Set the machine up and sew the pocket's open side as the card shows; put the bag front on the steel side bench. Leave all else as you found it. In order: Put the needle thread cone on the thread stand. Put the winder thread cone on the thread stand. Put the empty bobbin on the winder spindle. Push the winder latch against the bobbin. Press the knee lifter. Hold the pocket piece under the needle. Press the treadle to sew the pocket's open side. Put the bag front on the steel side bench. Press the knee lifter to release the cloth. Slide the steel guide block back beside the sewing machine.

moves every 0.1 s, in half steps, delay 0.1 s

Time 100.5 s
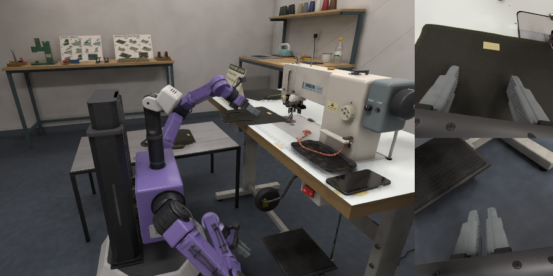C522 R545727461575564483477500403013e522686389 L559588543577561519524500403070e465594587

R501526502e500526500 Le501518489
R500522500e500522500
R500518500e500520500
R500516500e500514500
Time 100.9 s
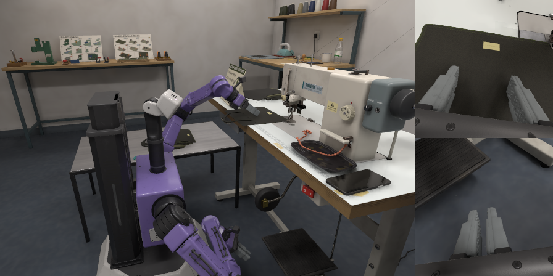C522 R545731461575564483477500403013e522690389 L559588543577561519524500403070e465597585

R500512500e500512500 L500510500
R500510500
hold
hold
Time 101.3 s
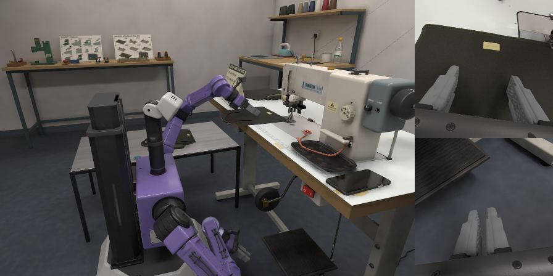C522 R545733461575564483477500403013e522692389 L559588543577560519524500403070e465598584

hold
hold
R523500505500494500500
R548500512499490503500
R583498521499482503500
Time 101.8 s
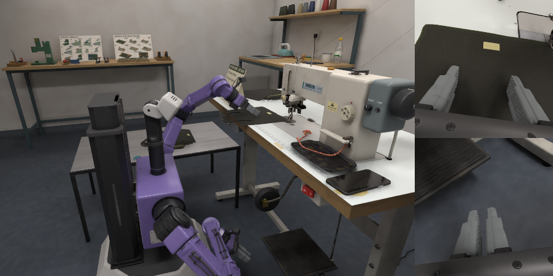C522 R548733462575564484480500402013e521692388 L558588543577560519524500403070e465598584

R609498530499476503500
R627498534501472502500e496496487
R634498536501470502500e498498492
R636496536503468501500
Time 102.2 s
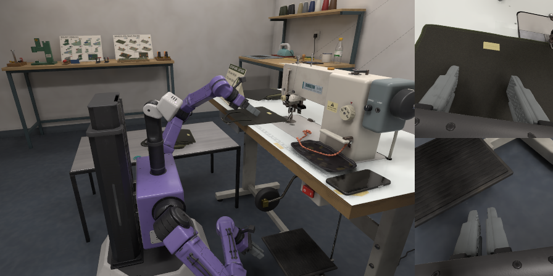C522 R567733467575565494493499400013e521691387 L558588543577560519524500403070e465598584

R636496536503468501500
R636496536503466501500
R636496536501468502500
R636496536501468502500e523496531
